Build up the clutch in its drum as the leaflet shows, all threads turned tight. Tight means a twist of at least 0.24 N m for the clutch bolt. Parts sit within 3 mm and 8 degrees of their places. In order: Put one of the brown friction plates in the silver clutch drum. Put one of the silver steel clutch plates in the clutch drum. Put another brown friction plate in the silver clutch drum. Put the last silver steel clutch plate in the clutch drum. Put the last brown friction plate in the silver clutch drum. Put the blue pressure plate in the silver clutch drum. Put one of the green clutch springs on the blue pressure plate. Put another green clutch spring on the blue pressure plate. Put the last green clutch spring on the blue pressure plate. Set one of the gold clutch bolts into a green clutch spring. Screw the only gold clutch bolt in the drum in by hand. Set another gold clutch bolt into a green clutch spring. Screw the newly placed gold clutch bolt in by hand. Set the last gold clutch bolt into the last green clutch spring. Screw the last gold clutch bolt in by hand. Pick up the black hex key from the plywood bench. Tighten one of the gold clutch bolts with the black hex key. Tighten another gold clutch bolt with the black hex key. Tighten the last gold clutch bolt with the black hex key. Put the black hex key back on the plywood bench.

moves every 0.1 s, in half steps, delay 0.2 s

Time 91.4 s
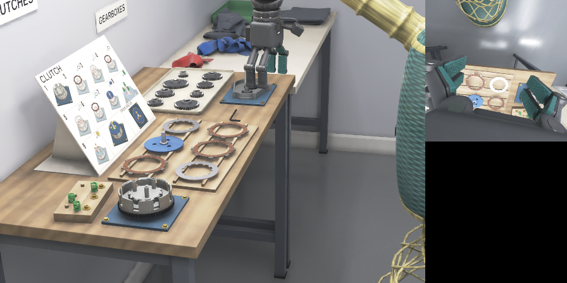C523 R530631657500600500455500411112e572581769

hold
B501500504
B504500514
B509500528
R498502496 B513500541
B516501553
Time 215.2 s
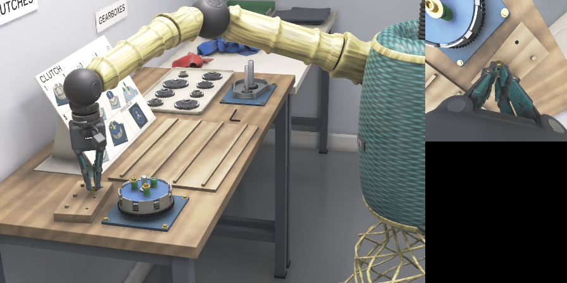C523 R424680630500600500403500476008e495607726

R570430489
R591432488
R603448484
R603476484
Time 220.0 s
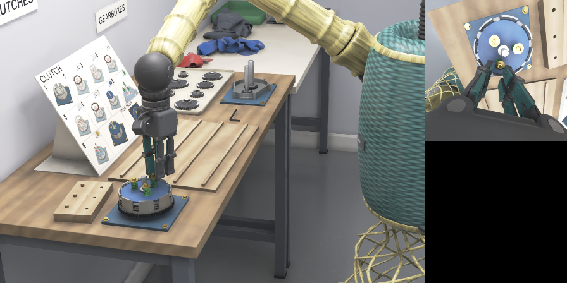C523 R465671624500600500431500572022e510576730

R489508487
R484510481
R487508481
R504502491
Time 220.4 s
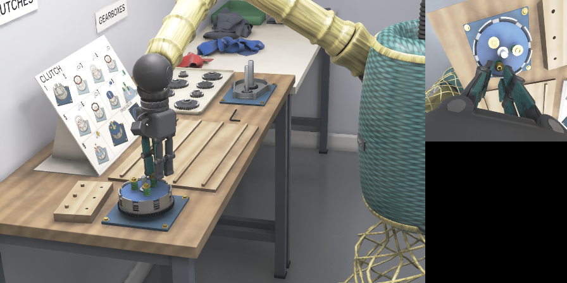C523 R464672623500600500431500572022e510577728

R527500515
R537500530
R521498528
R494498508
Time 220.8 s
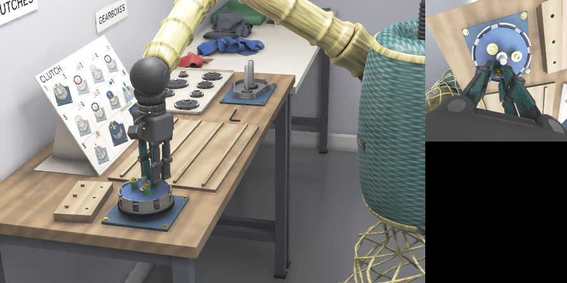C523 R464673623500600501431499572023e510578728

R467500481
R465502467
R484502471
R513500489
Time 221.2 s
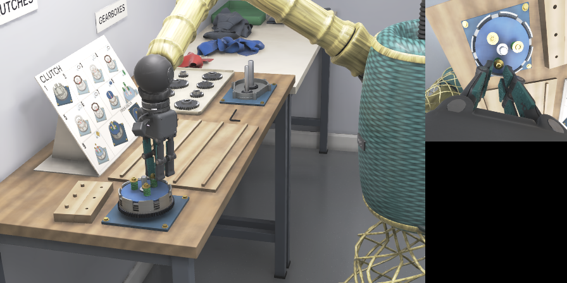C523 R464673624500600500430500572022e509578729

R534496518
R540496534
R523496529
R494498508
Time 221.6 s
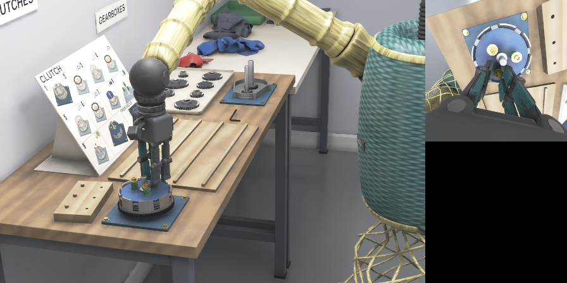C523 R462673621500600500431500572023e509578728

R467502481
R465502467
R484502471
R513500489
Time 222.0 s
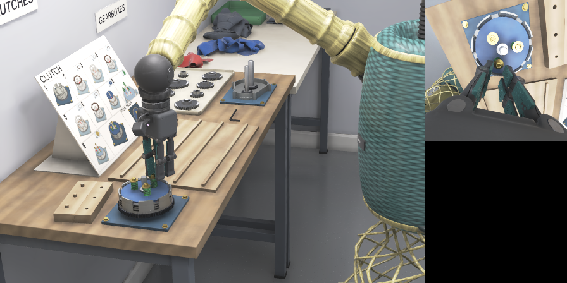C523 R465673625500600500431500572023e509578729

R534498518
R541498532
R521496528e511484526
R493498510
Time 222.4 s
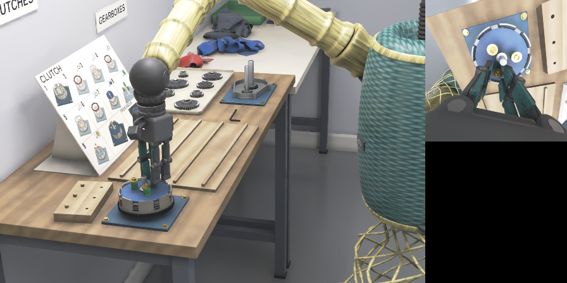C523 R464673623500600500431500572023e509578728

R469500482
R465502467
R483502470
R513500489
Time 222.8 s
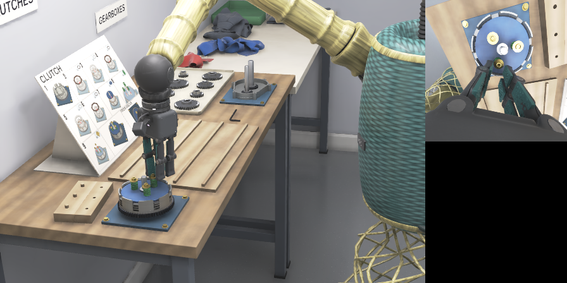C523 R464673624500600500430500572022e510578729

R534496518
R540496534
R521496528
R493498510
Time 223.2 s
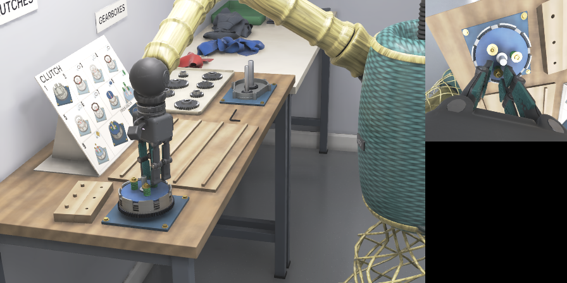C523 R464673623500600500431500572023e510578728

R469502482
R465502467
R483502470
R513500489
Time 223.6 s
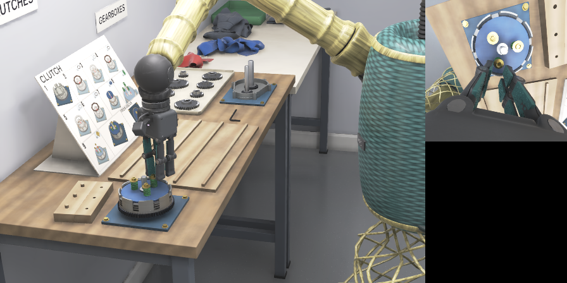C523 R464673624500600500430500572022e509578729

R534498518
R541498532
R521496528
R493498510
